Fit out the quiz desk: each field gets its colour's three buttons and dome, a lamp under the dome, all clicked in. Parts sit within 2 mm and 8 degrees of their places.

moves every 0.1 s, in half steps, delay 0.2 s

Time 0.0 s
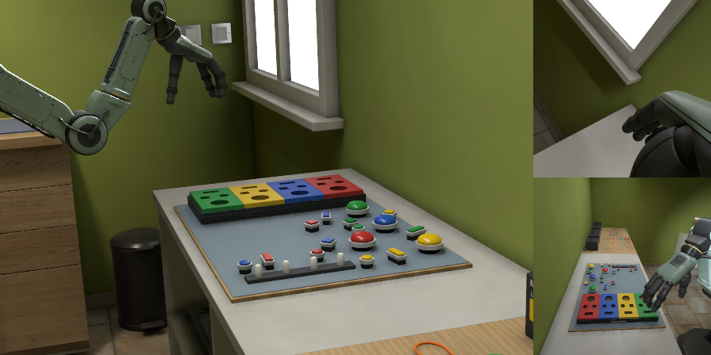C513 R446573799500600500578500562115t519487648i527625649m505626650r484626645e383586753

hold
B500500499
B500500495
B500500490
B500500484
B500500479
R502500498 B500500474
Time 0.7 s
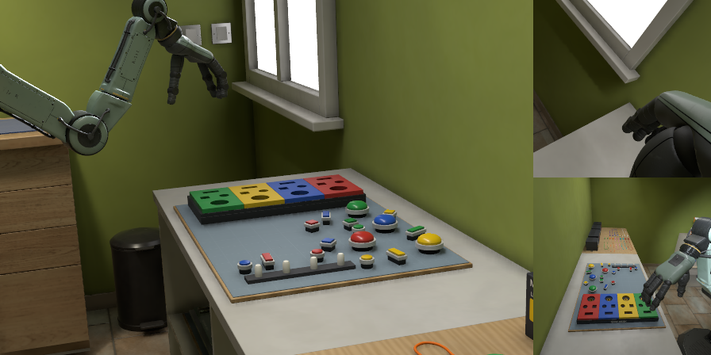C513 R448573797500600500579500561115t519487648i527625649m505626650r484626645e383586752

B500500470
B500500466
B500500462
B500500457
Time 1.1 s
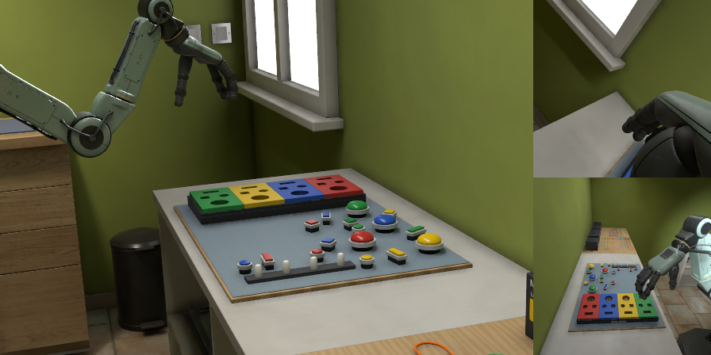C513 R455573785500600500584500555115t519487648i527625649m505626650r484626645e387586745

R500500498 B500500453
B500500450
B500500447
B500500443
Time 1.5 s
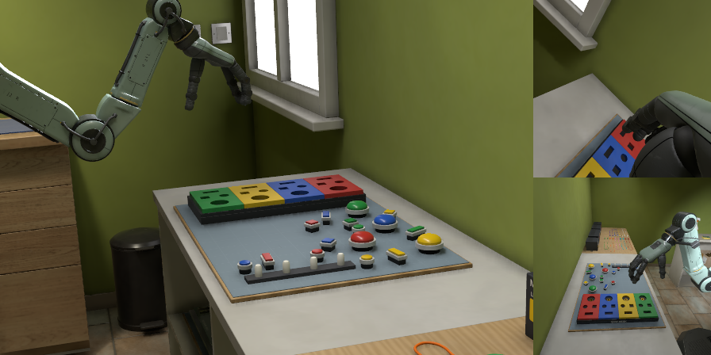C513 R464573764500600500590500543115t519487648i527625649m505626650r484626645e392586733

B500500440
B500500438
B500500436
B500500434
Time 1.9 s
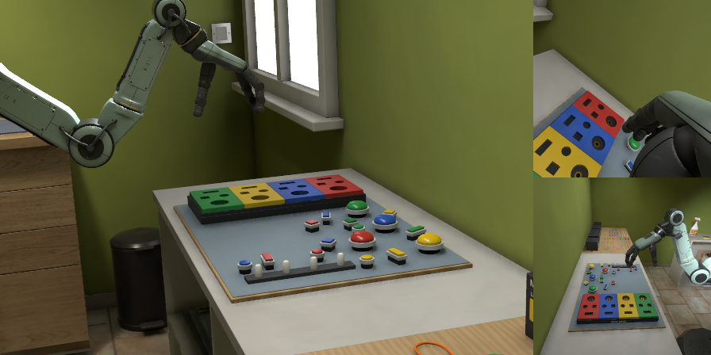C513 R472573734500600500596500527115t519487648i527625649m505626650r484626645e396586716

R499498498 B500500432
B500500431
B500500431
R500500500 B500500430
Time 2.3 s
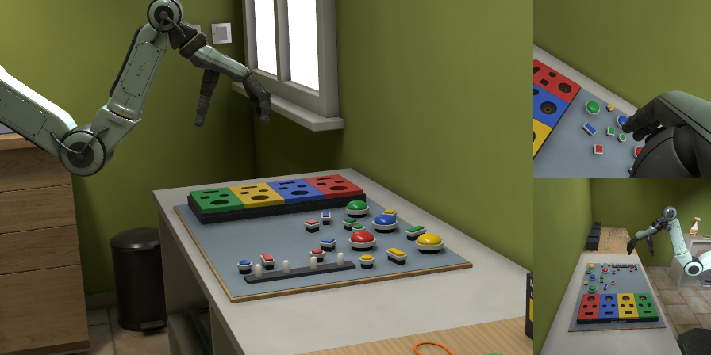C513 R475573698500600500600500507115t519487648i527625649m505626650r484626645e396586696

B500500430
B500500431
B500500432
B500500432
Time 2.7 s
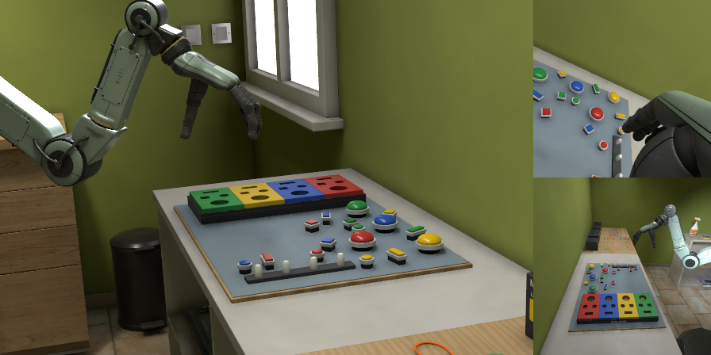C513 R470573659500600500599500486115t519487648i527625649m505626650r484626645e392586674

B500500433
B500500436
B500500438
B500500440
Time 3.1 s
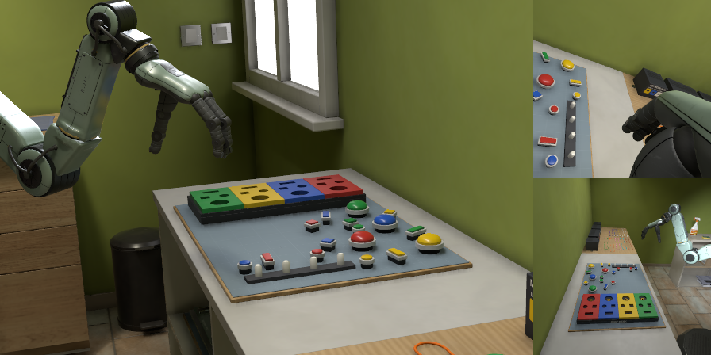C513 R457573624500600500594500465115t519487648i527625649m505626650r484626645e384586655

B500500443
B500500446
B500500450
R501500502 B500500453
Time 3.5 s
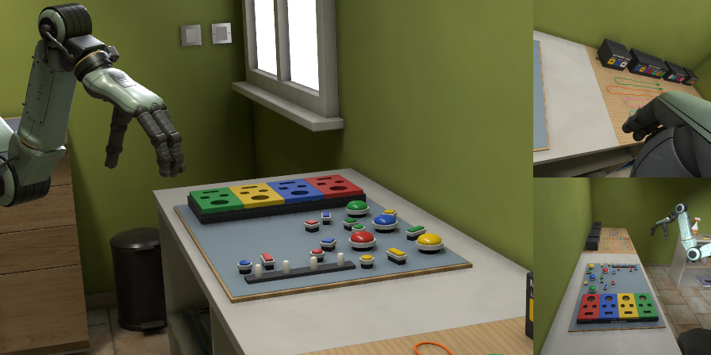C513 R440573596500600500586500449115t519487648i527625649m505626650r484626645e374586639

B500500457
B500500461
B500500466
B500500470
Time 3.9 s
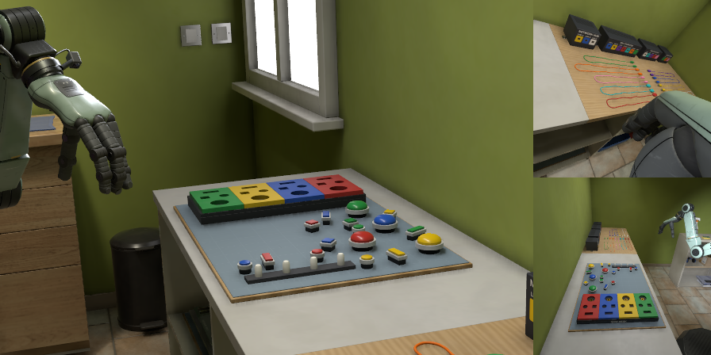C513 R423573576500600500577500437115t519487648i527625649m505626650r484626645e364586629

B500500475
B500500480
R502500502 B500500485
B500500489
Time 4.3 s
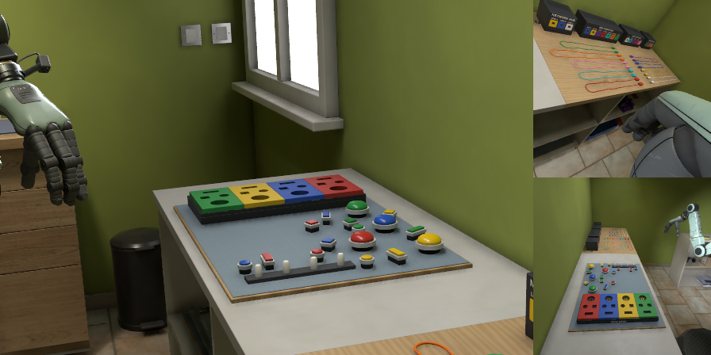C513 R410573565500600500571500430115t519487648i527625649m505626650r484626645e357586623

B500500494
B501500500
B505500508
R502500500 B512500518
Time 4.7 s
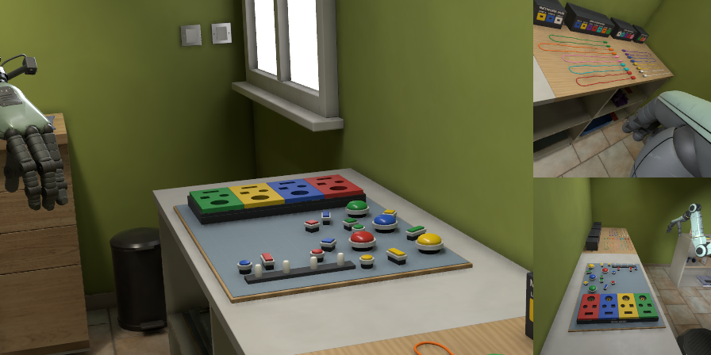C513 R405573561500600500569500427115t519487648i527625649m505626650r484626645e354586621

B518500527
R506504498 B523501534
R504502500 B528501542
B533501547
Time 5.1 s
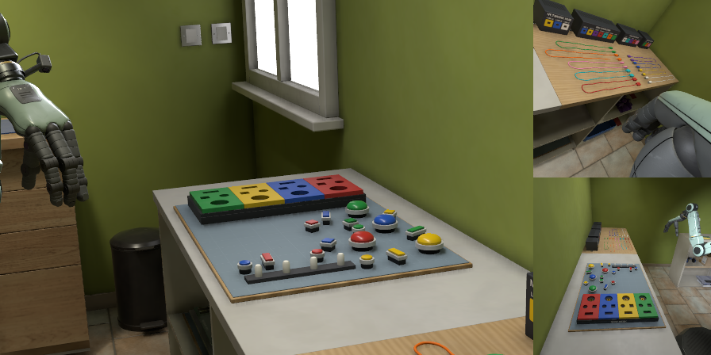C513 R415573563501600500572499430115t519487648i527625649m505626650r484626645e361586620

R502500502 B537502553
R504502501 B540502559
B543502561
B544503563
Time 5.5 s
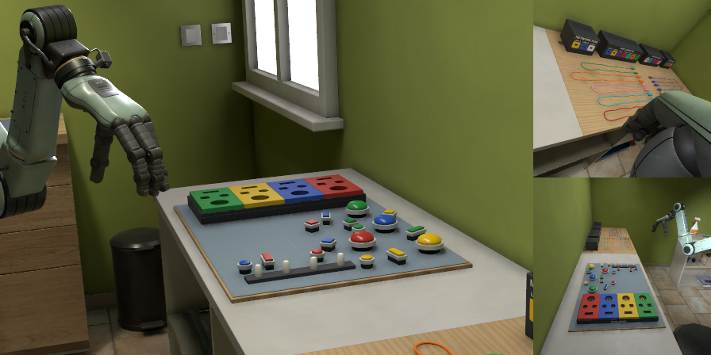C513 R444573572500600500581500441115t519487648i527625649m505626650r484626645e383586621

B545503565
B545503564
B544503562
B542503561
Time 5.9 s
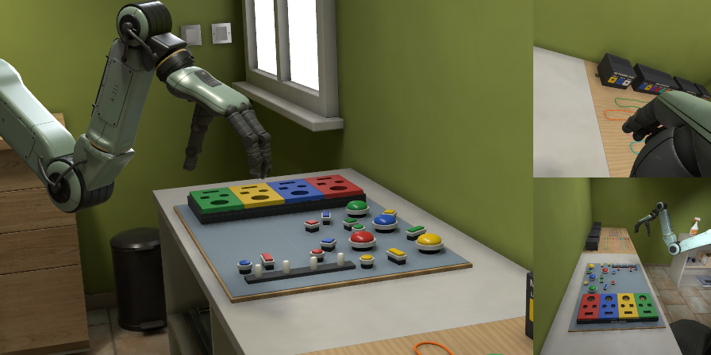C513 R482573591500600500591500459115t519487648i527625649m505626650r484626645e412586627

B540502556
B536502551
B533502547
B528502540
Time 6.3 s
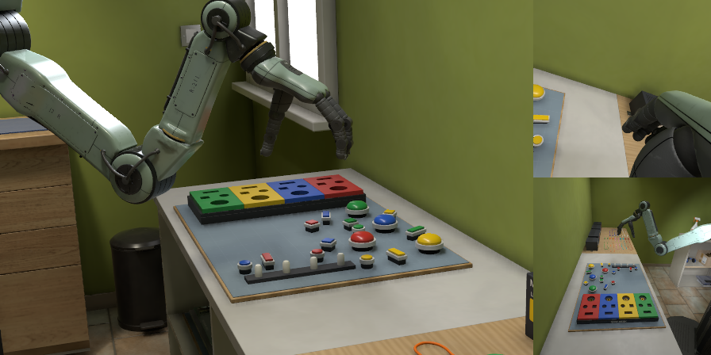C513 R514573615500600500597500476115t519487648i527625649m505626650r484626645e438586637

R498498499 B523501532
B517501524
B511501516
R496498496 B505501508
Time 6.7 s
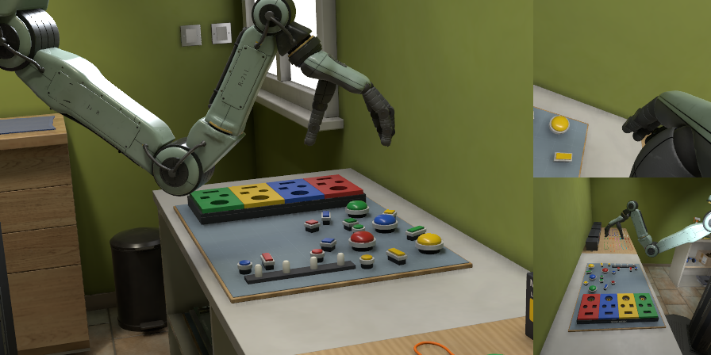C513 R533573635500600500599500489115t519487648i527625649m505626650r484626645e454586647

hold
hold
hold
hold
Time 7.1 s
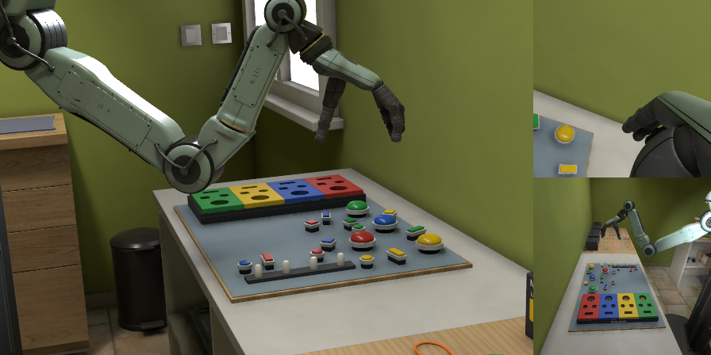C513 R536573639500600500600500492115t519487648i527625649m505626650r484626645e458586649

hold
hold
hold
B500500500 E504500
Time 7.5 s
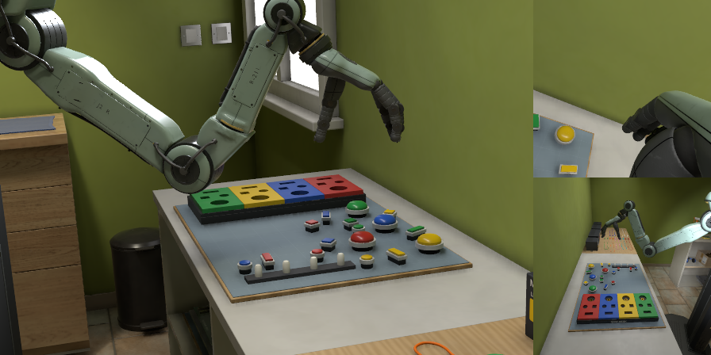C513 R536573640500600500600500492115t519487648i527625649m505626650r484626645e458586649

E521500
E549500
E583500
E613500
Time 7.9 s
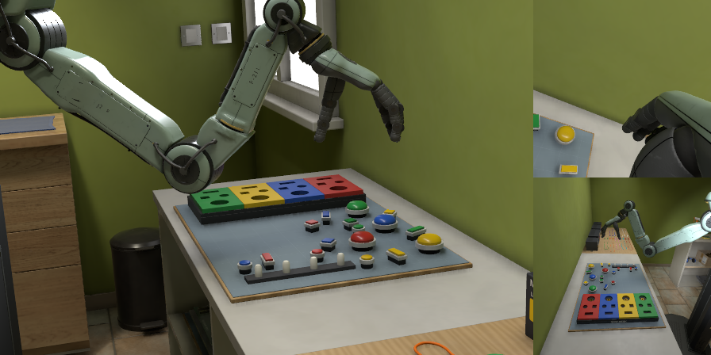C513 R536573640500600500600500492115t519487648i527625649m505626650r484626645e458586650

E633500
E642500
E637500
E620500
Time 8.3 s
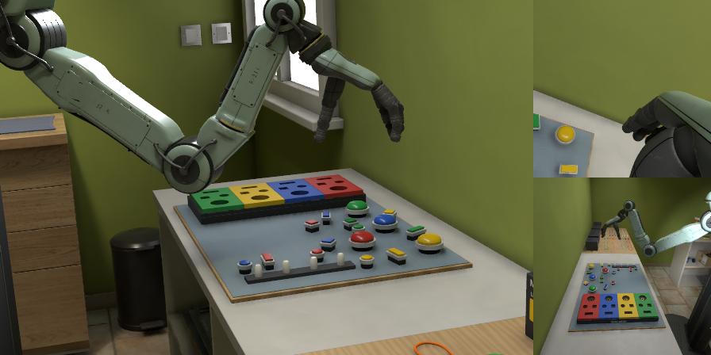C513 R536573640500600500600500492115t519487648i527625649m505626650r484626645e458586650

E592500
E557500
hold
hold
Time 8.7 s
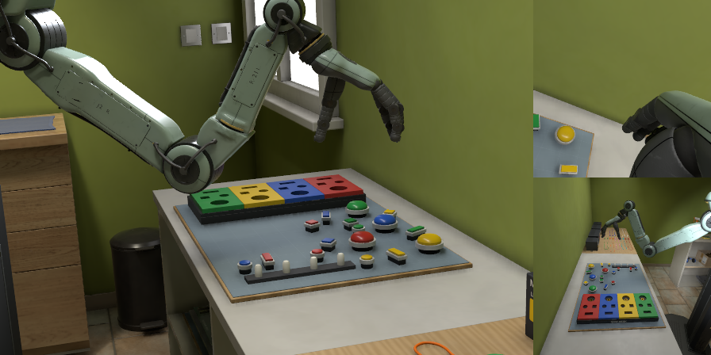C513 R536573640500600500600500492115t519487648i527625649m505626650r484626645e458586650

hold
hold
hold
hold
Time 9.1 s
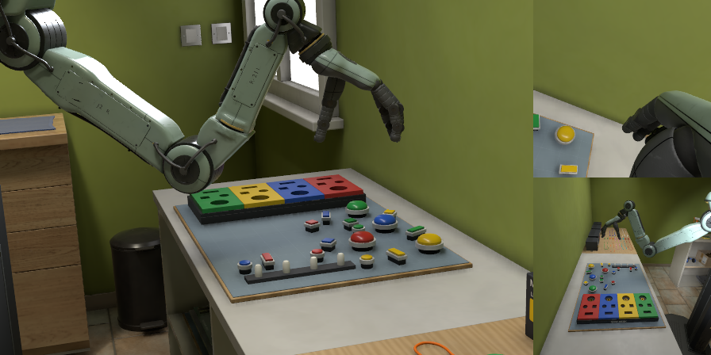C513 R536573640500600500600500492115t519487648i527625649m505626650r484626645e458586650

hold
R500490500e500492500
R500474500e500476500
R500460500e500462500
R500454500e502456501
R500456500e502456501
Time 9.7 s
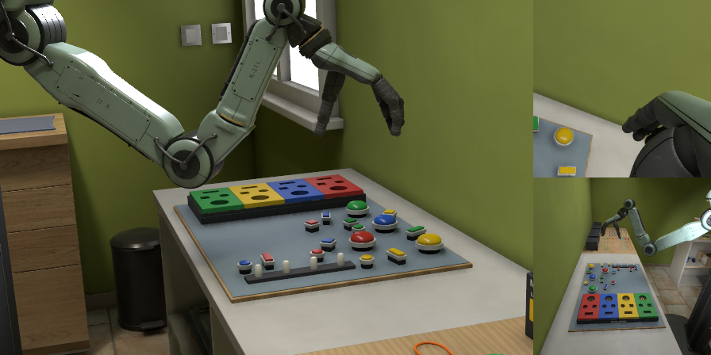C513 R536569640500600500600500492115t519487648i527625649m505626650r484626645e458583649

R500464500e498462501
R500480500e496478501
hold
hold
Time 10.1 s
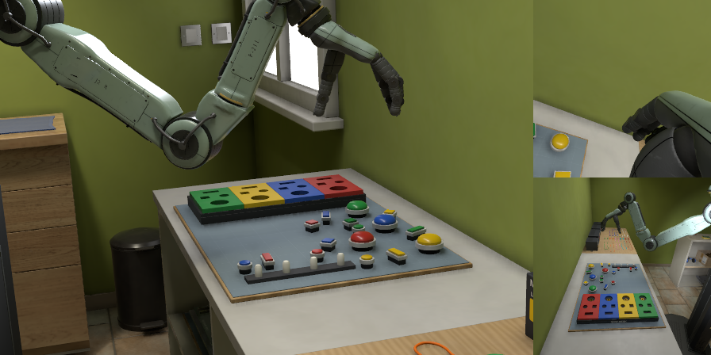C513 R536560640500600500600500492115t519487648i527625649m505626650r484626645e458574649

hold
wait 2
Rm500498500
Ri497500500m500477498r500488501
Ri495500500m501448482r500451492
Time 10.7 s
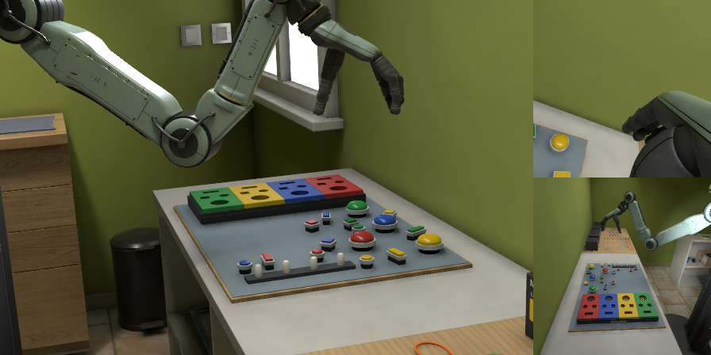C513 R536560640500600500600500492115t519487648i527625649m505626650r484626645e458573650

Ri494500499m502437455r501431465
Ri495500499m502456451r503443438
Rm502483467r501475447
Rm501496487
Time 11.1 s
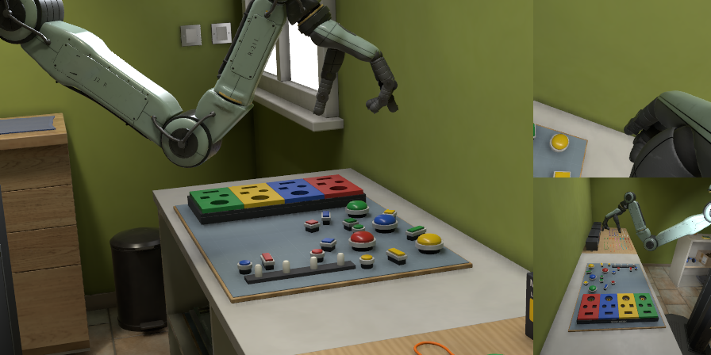C513 R536560640500600500600500492091t519487648i522623649m506570628r485573633e458573650

Rm500499493r501500492
Ri500501500m500500494
R494506498t500503501i500498500m500500496
R487516496t500507501i500494500
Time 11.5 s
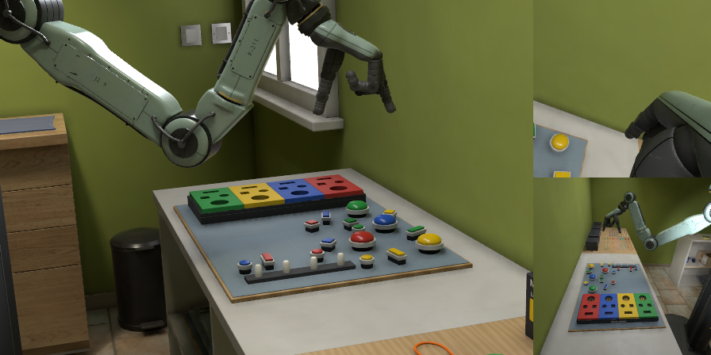C513 R536560640500600500600500492080t520487647i520620650m508553594r486548581e458573650

R477526494t500510501i500491500
R471530492t500510500i500491499
R467536491t500510500i500491500
R467536491t500510500i500491500
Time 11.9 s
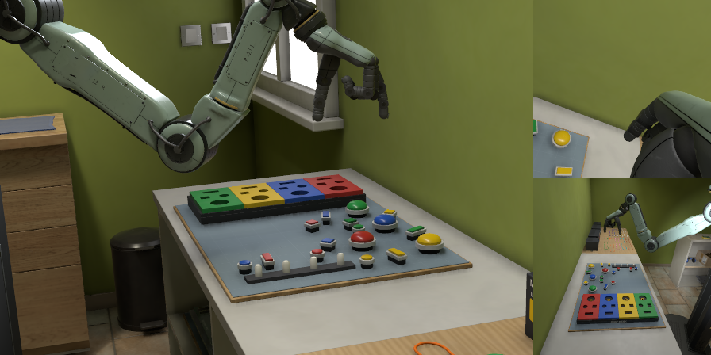C513 R533563639500600500600500492070t520494649i520613650m508553590r487548580e455576649

R467534491t500511500i500490500
R467534491t500511500i500489500
R465536490t500511500i500489500
R463536490500500500500t500510500i500495500
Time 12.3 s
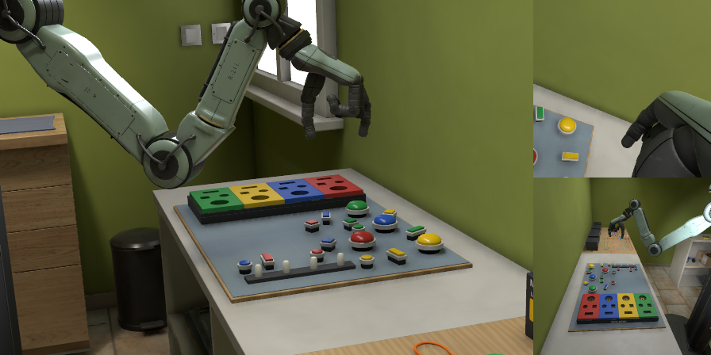C513 R526571637501600500600499492050t520508649i520600650m508553590r487548580e448584649

R464534488t500509500i500495500
R466532488t500503499i500493499m500500499
R465532490t501516497i502479496m500500497r500501497
R461532489t499500500i499500500m500500501r500501500
